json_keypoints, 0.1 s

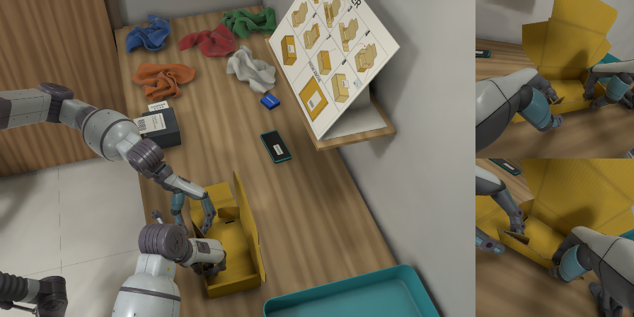R 605 -123 47, -12 0 -99, 99 -1 -12, 0, tips 21 49 152, 28 66 153, 6 67 154. L 608 10 49, -10 -70 -70, -100 8 6, 34, tips 21 -31 153, 30 -84 154, 6 -85 154. Base. Camera 549 -699 1239, 16 61 -78, 96 -26 0
{"right": {"points": [620.1, -122.7, 166.4, 595.2, -122.5, 48.6, 615.0, -122.7, 46.1], "thumb": [21.5, 48.8, 152.5], "index": [28.5, 66.1, 153.0], "middle": [6.1, 66.6, 153.7]}, "left": {"points": [619.2, 94.5, 133.4, 580.8, 12.3, 50.4, 634.2, 8.0, 47.3], "thumb": [21.5, -30.7, 153.1], "index": [30.1, -84.4, 154.3], "middle": [5.8, -85.0, 154.3]}, "base": [0.0, 0.0, 0.000]}

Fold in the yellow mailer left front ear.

{"right": {"points": [619.4, -122.4, 156.2, 593.0, -122.6, 38.7, 612.8, -122.8, 36.0], "thumb": [25.6, 79.1, 138.2], "index": [28.8, 48.7, 145.1], "middle": [6.6, 55.6, 148.1]}, "left": {"points": [636.8, 120.6, 132.2, 598.2, 41.7, 46.1, 650.7, 32.8, 47.2], "thumb": [21.6, -30.9, 153.1], "index": [29.3, -83.8, 154.3], "middle": [5.7, -85.9, 154.2]}}
